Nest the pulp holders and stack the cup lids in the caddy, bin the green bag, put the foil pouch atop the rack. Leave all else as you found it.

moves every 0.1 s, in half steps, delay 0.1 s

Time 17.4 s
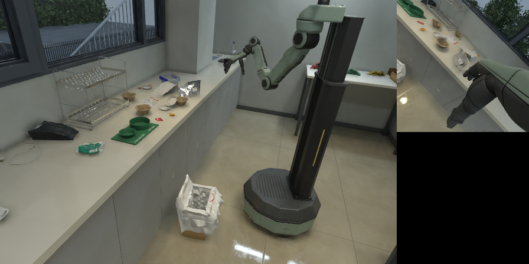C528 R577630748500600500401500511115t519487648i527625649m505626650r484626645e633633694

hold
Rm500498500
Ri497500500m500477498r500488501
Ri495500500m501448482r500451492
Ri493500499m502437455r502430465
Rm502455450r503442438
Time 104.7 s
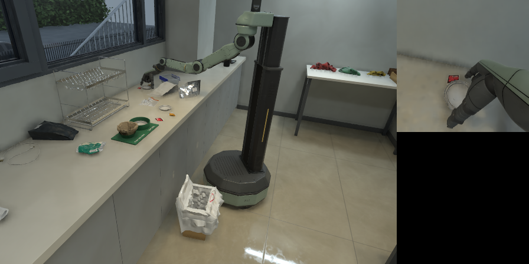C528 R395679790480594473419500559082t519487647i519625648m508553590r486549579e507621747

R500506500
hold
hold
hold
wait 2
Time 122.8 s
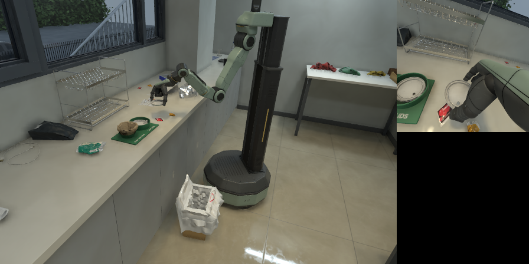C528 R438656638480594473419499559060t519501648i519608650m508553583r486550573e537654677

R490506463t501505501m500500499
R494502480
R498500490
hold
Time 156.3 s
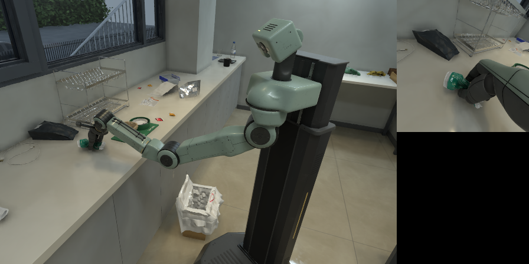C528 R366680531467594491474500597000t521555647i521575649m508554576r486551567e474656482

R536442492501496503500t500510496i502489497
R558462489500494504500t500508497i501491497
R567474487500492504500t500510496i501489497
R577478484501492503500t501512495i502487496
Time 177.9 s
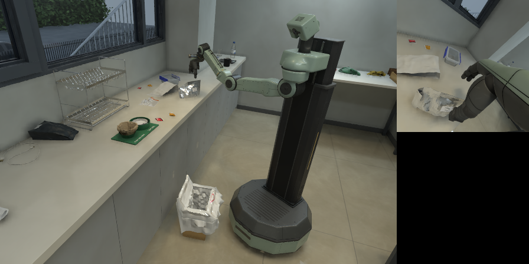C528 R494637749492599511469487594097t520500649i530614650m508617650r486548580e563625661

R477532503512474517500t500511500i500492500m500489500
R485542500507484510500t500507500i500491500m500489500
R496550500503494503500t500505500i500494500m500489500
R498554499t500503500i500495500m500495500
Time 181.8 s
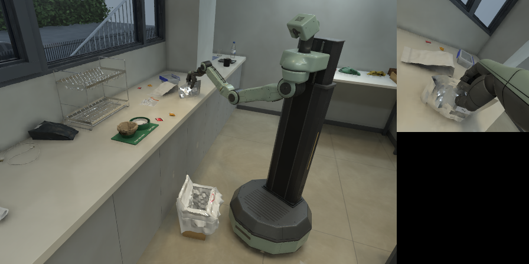C528 R490661750481597516456477587018t520535649i531572650m508571650r486548580e569648657

Rt500505500i500495500m500494500
Rt500505500i500495500m500494500
Rt500506500i500494500m500494500
Rt500506500i500494500m500494500
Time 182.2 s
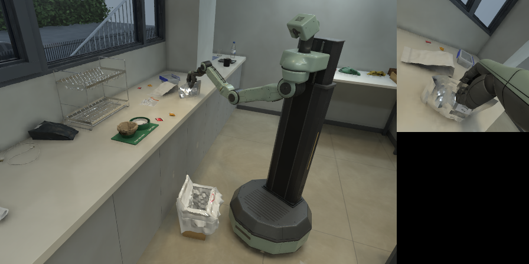C528 R490661750481597516456477587007t519540649i531567650m508565651r486548580e569648657

Rt500507499i500494499m500494499
Rt500508499i499494499
Rt500508499
Rt500507498i499498499m499496498r500500499
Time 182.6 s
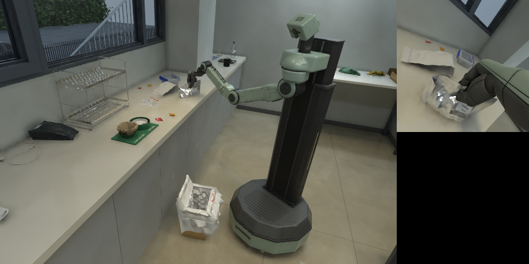C528 R490661750481597516456477587000t520543650i531561651m509561651r486548580e569648657

Rt500510497i499495498m499494497r500500497
Rr500500496
hold
Rr500500497
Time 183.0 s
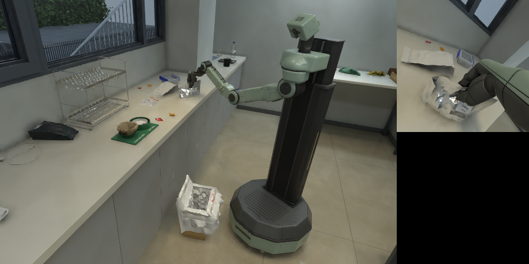C528 R490661750481597516456477587000t520544650i531560650m509561651r486549576e569648657

Rr500500497
Rr500500497
Rr500501497
hold
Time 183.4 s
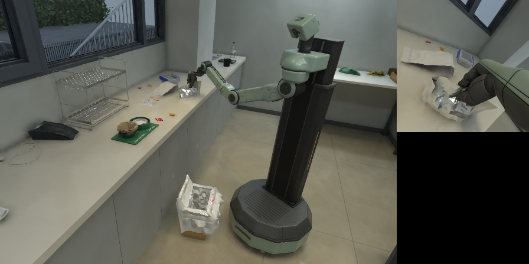C528 R490661750481597516456477587000t520544650i531559650m509560651r486549573e569648657

Rr500501498
Rr500501499
hold
R500488500
R500462500
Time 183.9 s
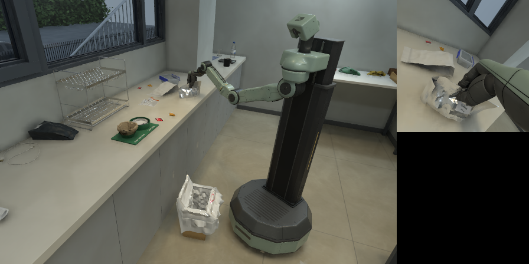C528 R490661750481597516456477587000t519544650i531559650m509560651r486550570e569648657

R498436495
R492424479
R483430460500498500500
R472452435
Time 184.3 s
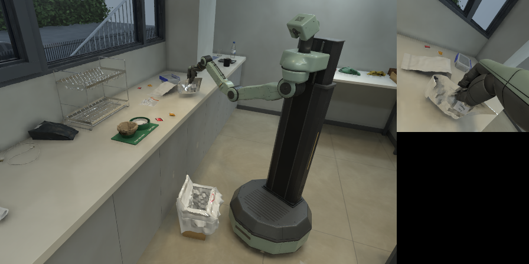C528 R489647747481597516456477587000t519544650i531559650m509560651r486550570e566642657

R464468418500498500500
R461474412500496500500
R462474413
R463474416498498499500
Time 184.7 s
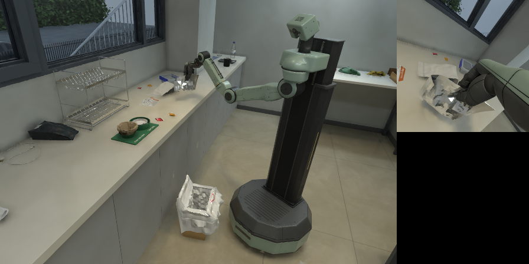C528 R482641731480597516454476586000t519544650i531559650m509561651r486550570e561645651

R462472415498498499500
R462472413500496500500
R462472413
R463474416
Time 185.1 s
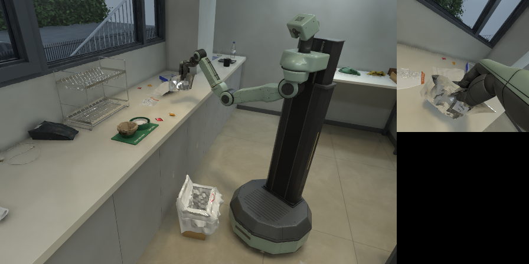C528 R474635712480597516452476585000t519544650i531559650m509561651r486550570e554646642

R464474418498498499500
R465474421500496500500
R471478432
R477484448498498499500
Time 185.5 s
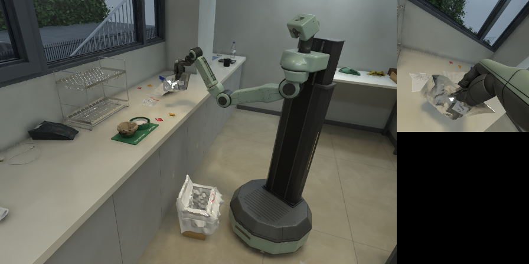C528 R466629693479597515451476584000t519544650i531559650m509561651r486550570e548644633

R485488465
R493494481
R495496491
hold
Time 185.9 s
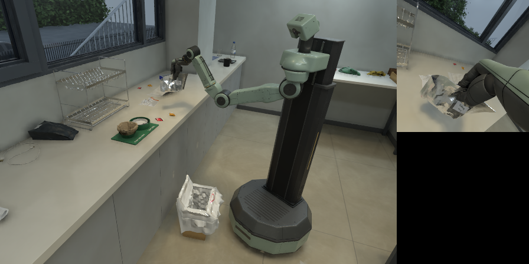C528 R462626685479597515450477584000t519544650i531559650m509561651r486550570e544643628

hold
hold
hold
hold
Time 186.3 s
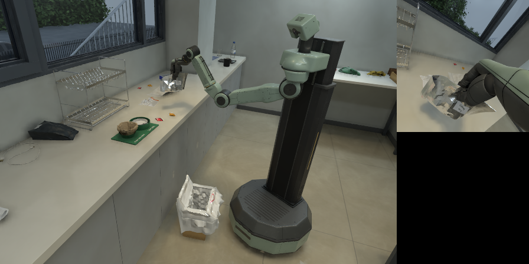C528 R462626684479597514450477584000t519544650i531559650m509561651r486550570e544642628

hold
hold
R501494498
R501480498e500484500
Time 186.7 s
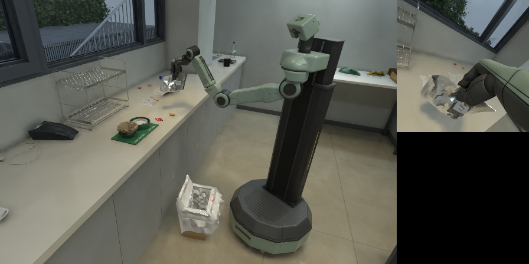C528 R462626684479597514450477584000t519544650i531559650m509561651r486550570e544642628

R500464500e500468500
R502452501e499456502
R502454501e500458500
R500460500e500462500
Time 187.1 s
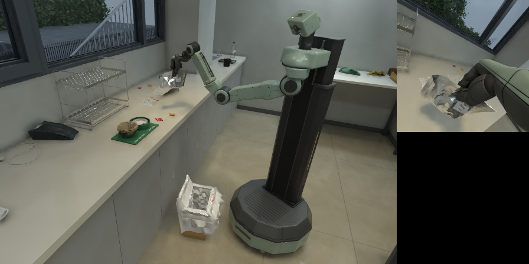C528 R462619684479597515450477583000t519544650i531559650m509561651r486550570e544636628

R500468500e503470499
R501466498e501468498
R501464498e501466498
R500464500e503466499
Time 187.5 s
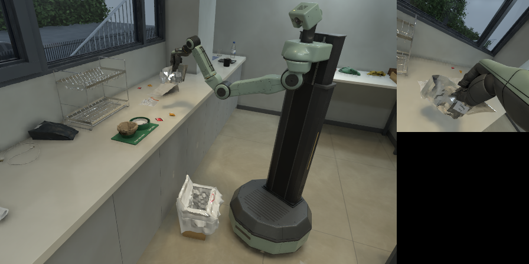C528 R462611684479597514450477584000t519544650i531559650m509561651r486550570e544627628

R500468500e503468499
R500478500e505476498
R500490500
hold
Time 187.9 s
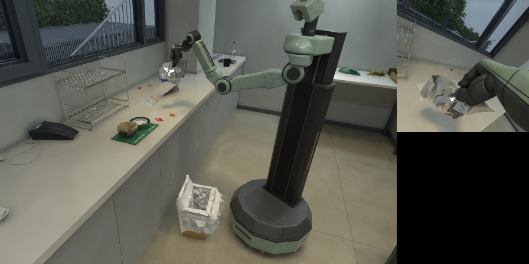C528 R462604684479597514450477584000t519544650i531559650m509561651r486550570e544620628

hold
hold
hold
hold
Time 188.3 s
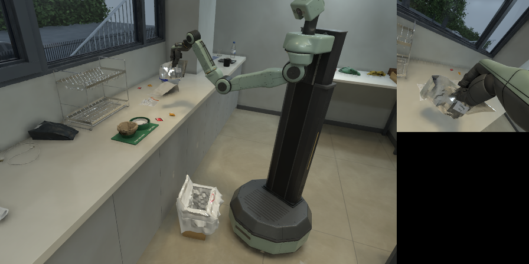C528 R462604684479597514450477584000t519544650i531559650m509561651r486550570e544620628

hold
B500500504
B500500510
B500500517
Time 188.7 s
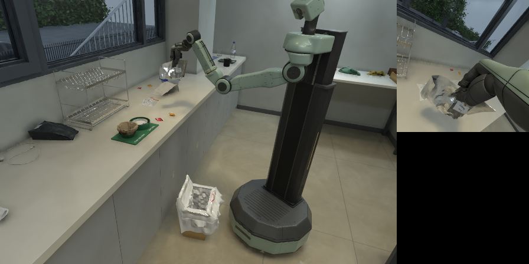C528 R462604684479597514450477583000t519544650i531559650m509561651r486550570e544620628

R501498498502500501500 B500500523
R500498496 B500500529
B500500534
B500500539
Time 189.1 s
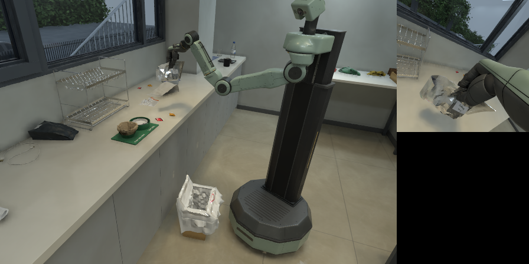C528 R456604671478597513444476580000t519544650i531559650m509561651r486550570e542620621

B500500544
R501500498 B500500549
B500500553
B499500557
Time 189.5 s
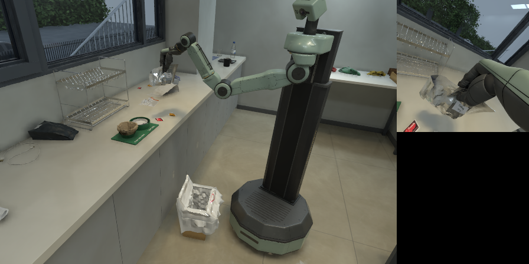C528 R448604644476597510434476571000t519544650i531559650m509561651r486550570e540620606

R501498498 B499500560
B500500563
R501498498500498500500 B500500565
B500500566
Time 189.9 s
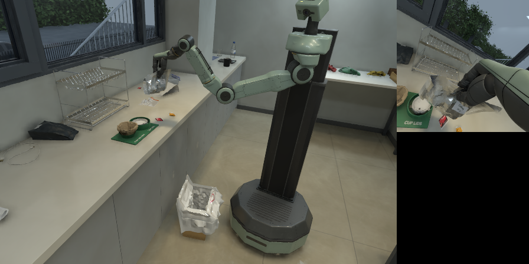C528 R443604607475597506422476558000t519544650i531559650m509561651r486550570e541620586

B500500567
B500500567
B499500567
B499500566
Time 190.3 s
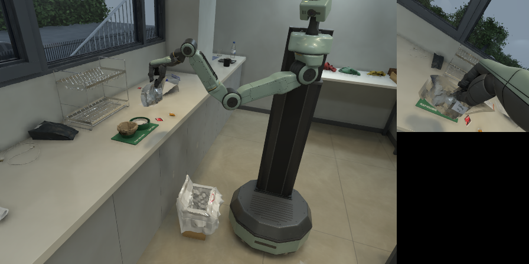C528 R446604564474597500411476540000t519544650i531559650m509561651r486550570e546620565

B500500566
B500500563
B500500560
B500500557
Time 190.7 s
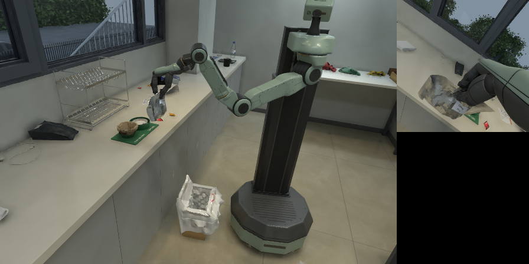C528 R457604524475597495405476521000t519544650i531559650m509561651r486550570e555620545

B500500554
B499500550
R499500502 B499500546
B500500541
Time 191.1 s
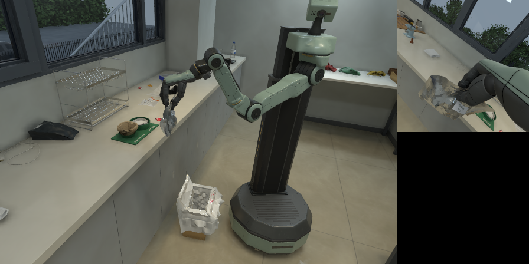C528 R473604493476597491403476504000t519544650i531559650m509561651r486550570e565620531

B500500536
B500500530
B500500524
R499498502 B500500518
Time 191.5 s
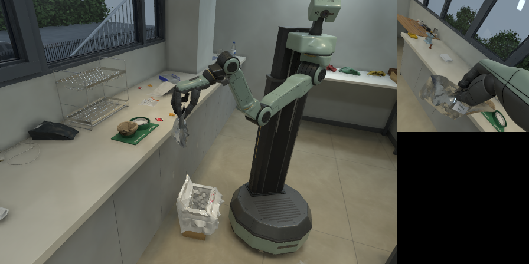C528 R486604474477597488403476493000t519544650i531559650m509561651r486550570e573620522

R499498502 B500500513
R498498504
hold
B503500496
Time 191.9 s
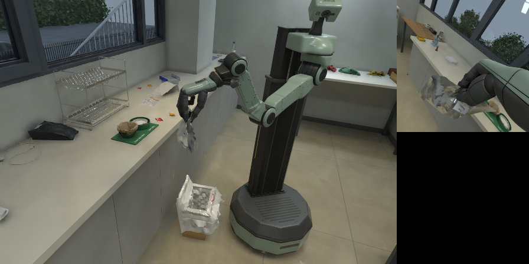C528 R491604468478597487403476489000t519544650i531559650m509561651r486550570e576620519

B506500492
R501500498500502500500 B509500487
B512500484
B516500480
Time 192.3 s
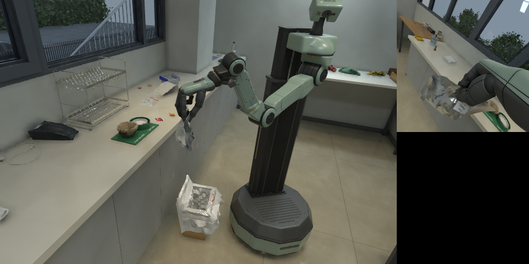C528 R489604469477597488403476492000t519544650i531559650m509561651r486550570e575620518

B519500476
R500500500 B521500473
B523500470
B526499466
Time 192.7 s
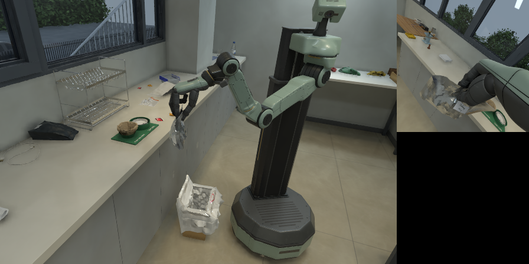C528 R482604472477597489403476498000t519544650i531559650m509561651r486550570e572620515

B530499462
R500500500 B532499460
B534499457
B537498453
